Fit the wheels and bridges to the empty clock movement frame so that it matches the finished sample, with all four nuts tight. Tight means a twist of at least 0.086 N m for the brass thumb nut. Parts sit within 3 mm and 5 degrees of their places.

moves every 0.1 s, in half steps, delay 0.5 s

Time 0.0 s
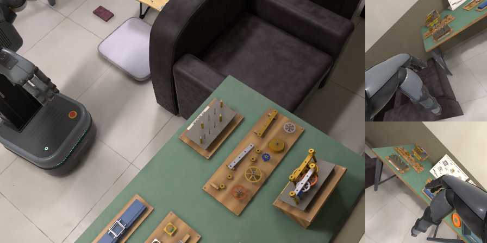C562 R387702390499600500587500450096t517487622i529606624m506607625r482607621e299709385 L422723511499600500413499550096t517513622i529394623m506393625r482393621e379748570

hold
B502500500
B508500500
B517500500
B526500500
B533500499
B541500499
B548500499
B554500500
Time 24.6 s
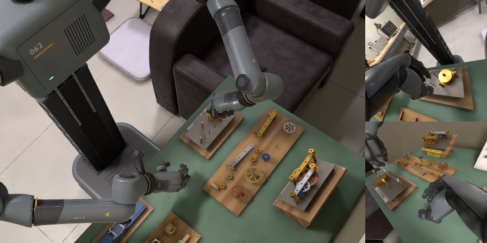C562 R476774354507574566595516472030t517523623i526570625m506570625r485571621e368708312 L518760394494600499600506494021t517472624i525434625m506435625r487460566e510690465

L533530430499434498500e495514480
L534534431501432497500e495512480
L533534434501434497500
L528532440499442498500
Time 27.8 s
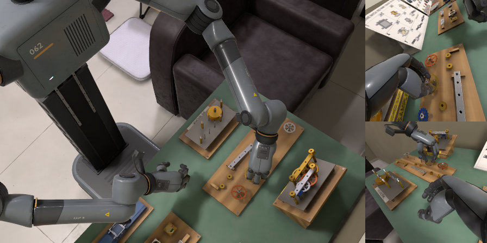C562 R476774354507574566595516472030t517523623i526570625m506570625r485571621e368708312 L539778351499600496521504598017t517470623i525436625m506437625r487460566e505702447

Lt500495500i500502499
Lt500497499i500503499m500501499
Lt501495498i500504499m500501498r500500497
Lt500497498
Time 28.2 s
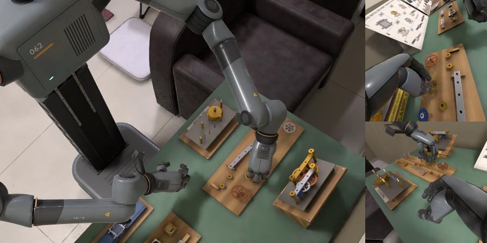C562 R476774354507574566595516472030t517523623i526570625m506570625r485571621e368708312 L539778351499600496521504598005t517465624i524443625m506443625r487460566e505702447

Lr500500497
L500496500i500503499r500500498
L500490500t501496499m500501500r500499498
L501486502
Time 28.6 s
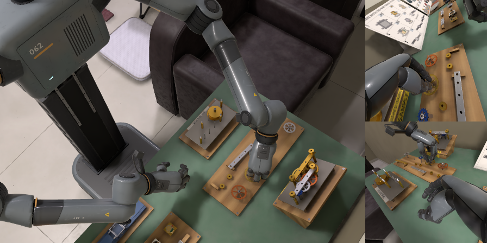C562 R476774354507574566595516472030t517523623i526570625m506570625r485571621e368708312 L539778351499600496521504598000t517462624i524446625m506447625r487460566e505702447

L501484502
L500476500
L500464500
L500460500t500496499i500503499m500503499r500500499
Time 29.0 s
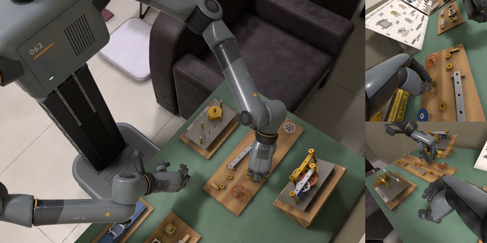C562 R476774354507574566595516472030t517523623i526570625m506570625r485571621e368708312 L539778351499600496521504598000t516463623i524447625m506446624r487459563e505702447

L500466500
L500476500e508486507
Li500503499
hold
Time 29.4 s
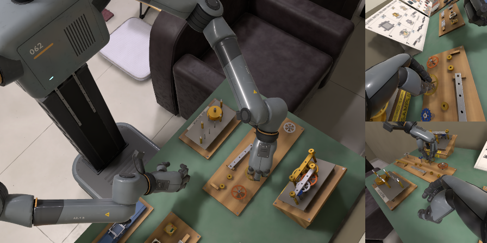C562 R476774354507574566595516472030t517523623i526570625m506570625r485571621e368708312 L539774351499600496521504598000t517462623i524447625m506446625r487459562e506701449

hold
L492492509
L484484523
L471474545500498500500
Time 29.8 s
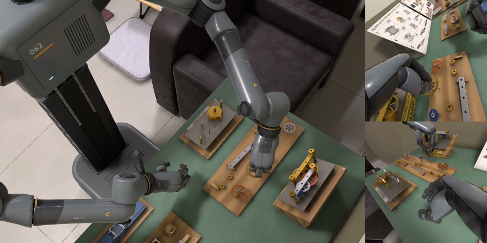C562 R476774354507574566595516472030t517523623i526570625m506570625r485571621e368708312 L539767351499600496521504598000t517462623i524448625m506446625r487459561e507698451

L459464561
L452462572501498502500r500500499
L449466576501496502500t501495499
L446472578501496502500
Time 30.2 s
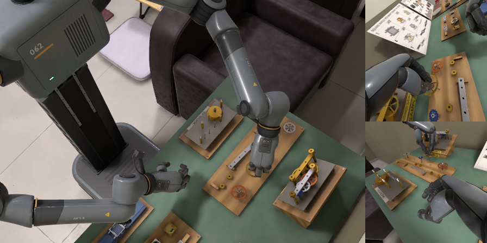C562 R476774354507574566595516472030t517523623i526570625m506570625r485571621e368708312 L539766352499600496521504598000t517462623i524449625m506446625r487459561e508697452

L444480579e482452585
L445490581501498502500e477446580
L446498582501496502500e473444573
L444502583
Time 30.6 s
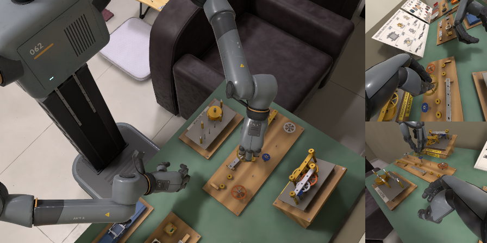C562 R476774354507574566595516472030t517523623i526570625m506570625r485571621e368708312 L531759363499600496520504598000t517462623i524449625m506446625r487459561e507693469

L447504580501498502500
L453508567501496502500
L463516552
L479524528
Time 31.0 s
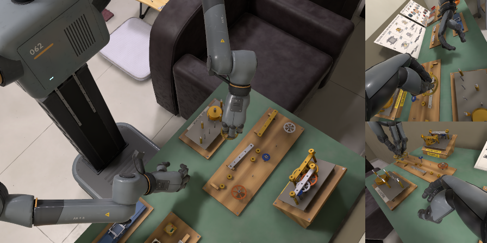C562 R476774354507574566595516472030t517523623i526570625m506570625r485571621e368708312 L519755380499600497517504598000t517462624i524449625m506446625r487459560e503684488

L493528511
L499518503501500502500
hold
hold
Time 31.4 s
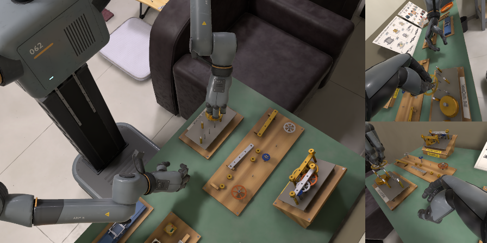C562 R476774354507574566595516472030t517523623i526570625m506570625r485571621e368708312 L508755397498600497515503599000t517462624i524449625m506446625r487459560e497670501

hold
hold
L499502498498500497500
L499504498498500492500
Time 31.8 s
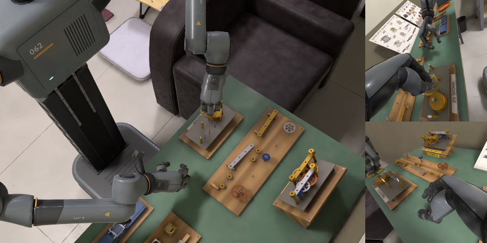C562 R476774354507574566595516472030t517523623i526570625m506570625r485571621e368708312 L505760401498600497514503599000t517462624i524449625m506446625r487459560e495670502

L497506499
L497506499
L500506500
L500506500
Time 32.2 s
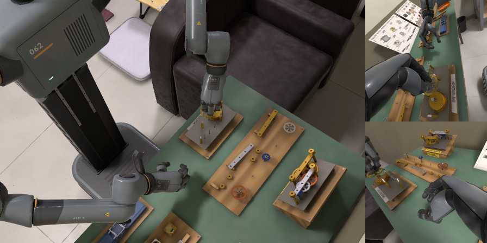C562 R476774354507574566595516472030t517523623i526570625m506570625r485571621e368708312 L505760401497600497514503599000t517462624i524449625m506446625r487459560e496670502

L500504500
hold
hold
hold
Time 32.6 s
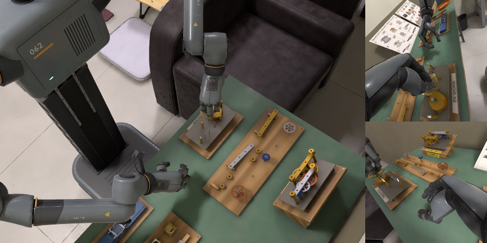C562 R476774354507574566595516472030t517523623i526570625m506570625r485571621e368708312 L505761401501600496514504599000t517462624i524449625m506446625r487459560e495672503

hold
hold
hold
L499498498
hold
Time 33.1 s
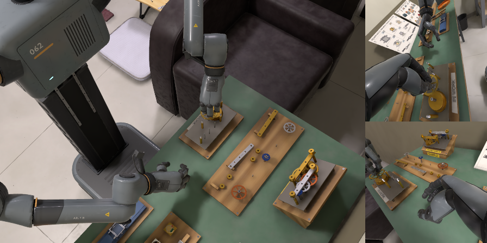C562 R476774354507574566595516472030t517523623i526570625m506570625r485571621e368708312 L505762401501600496514503599000t517462624i524449625m506446625r487459560e495672503

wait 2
L500508500
L500518500
L498524501
L500526500
L500528500
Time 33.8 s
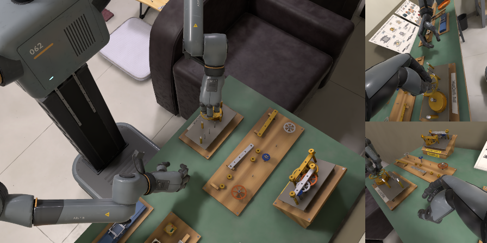C562 R476774354507574566595516472030t517523623i526570625m506570625r485571621e368708312 L505762401501600496514503599000t517462624i524449625m506446625r487459560e495672503

L500526500
L500520500
L500512500
Lt500498499i500500499m500500499r500500501
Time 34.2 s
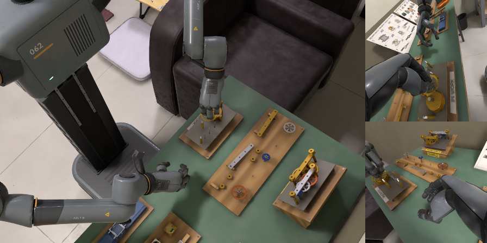C562 R476774354507574566595516472030t517523623i526570625m506570625r485571621e368708312 L505766401501600496514503599000t517462624i524449625m506446625r487459560e494675502

Lt500502499i501494500m500496499r500501504
Lt500505500i501489501m500494500r500500506
Li501491500m500494500r500501505
Lr500500503
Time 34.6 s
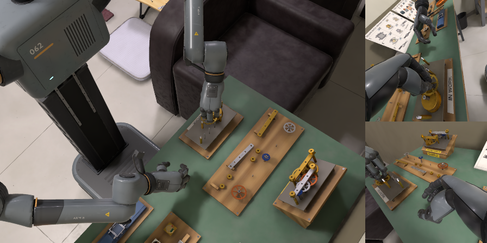C562 R476774354507574566595516472030t517523623i526570625m506570625r485571621e368708312 L505771401501600496514503599000t517462624i524449625m506446625r487459560e494680502

Li500499500m500499500
Lr500500501
hold
hold
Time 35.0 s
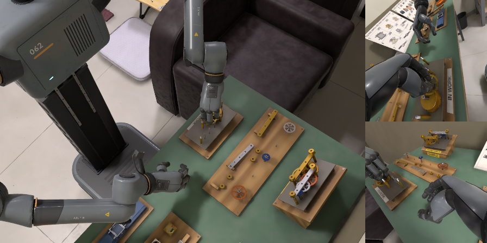C562 R476774354507574566595516472030t517523623i526570625m506570625r485571621e368708312 L505771401501600496514504599007t517465623i525441625m506441625r487459564e494680502

L499492498
L499480498
L500464500
L500454500
L500460500
L500472500
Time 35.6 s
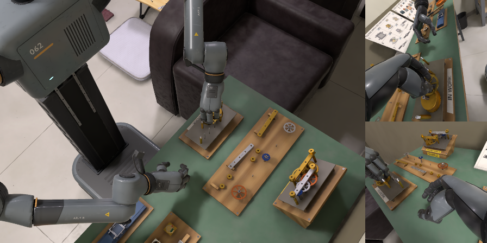C562 R476774354507574566595516472030t517523623i526570625m506570625r485571621e368708312 L505771401501600496514503599011t517467623i525439625m506439625r487460567e494680502

L500486500
hold
hold
Lt500502500i500498500
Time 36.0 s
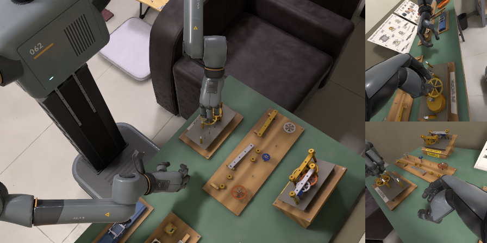C562 R476774354507574566595516472030t517523623i526570625m506570625r485571621e368708312 L505763400501600496514504599011t517467623i525439625m506439625r487460567e494675503

Lt499511502i501487503m500507494
Lt500527502i503471502m500518476
Lt500536500i503463499m500517461
Lt501535496i503469496m500508461
Lm500501477
Lt500511497
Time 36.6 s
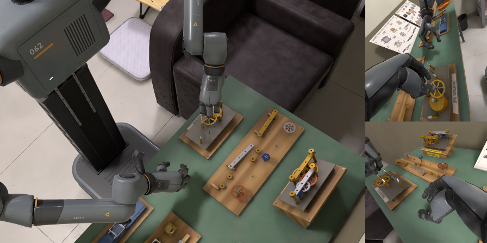C562 R476774354507574566595516472030t517523623i526570625m506570625r485571621e368708312 L505760401501600496514503599012t517467624i525439625m506439625r487460567e495671503

Lm500499496
hold
hold
hold
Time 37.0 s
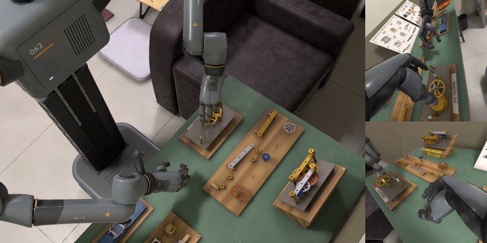C562 R476774354507574566595516472030t517523623i526570625m506570625r485571621e368708312 L505761401501600496514503599056t517502625i528401626m506458586r487460567e495671503

hold
L503498489500502500500t500489502i500504501
L510498473t500484501i499510501
L519498449501504502500t500483496i499511501
L525496428502504503500t500487491i499512497
L529494411502506503500t500494493i499512492
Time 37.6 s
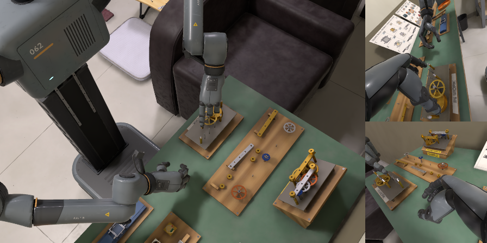C562 R476774354507574566595516472030t517523623i526570625m506570625r485571621e368708312 L505761401501600496514503599071t517513622i529395624m506456575r487460567e495671503

L531494406502506503500t500496493i499510490
L532496405502506503500t500497496i500505493
L532500405502506503500t500497499i500502500
L531508406501506502500t500490498i499509499m500500497r500500498
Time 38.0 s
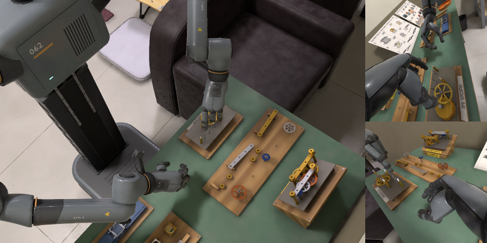C562 R476773354507574566595516472030t517523623i526570625m506570625r485571621e368708312 L508760393500600497517503599048t517495621i528406625m506456575r487460567e497677499

L532516407501506502500t500500499i500501498m500500499r500501500
L531524410501506502500r500500501
L531530410501506502500m500500501r500500501
L529534411501506502500m500500501
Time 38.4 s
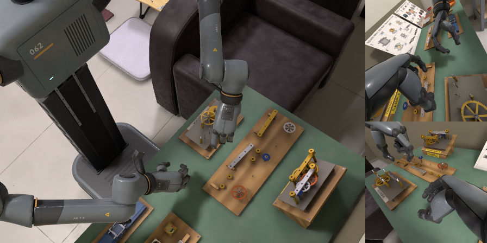C562 R476774354507574566595516472030t517523623i526570625m506570625r485571621e368708312 L515760373496600499521502598036t517489613i527418615m506456575r487460567e504690483

L530536416501506502500
L523536433502504499500
L517534453502502499500
L509530476
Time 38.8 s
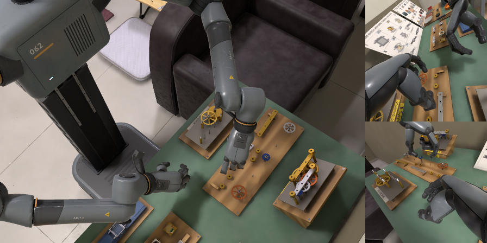C562 R476774354507574566595516472030t517523623i526570625m506570625r485571621e368708312 L521764353494600500526501597033t517487612i527420614m506456574r487460567e507697461

L506526494499500498500
L502516503
hold
hold
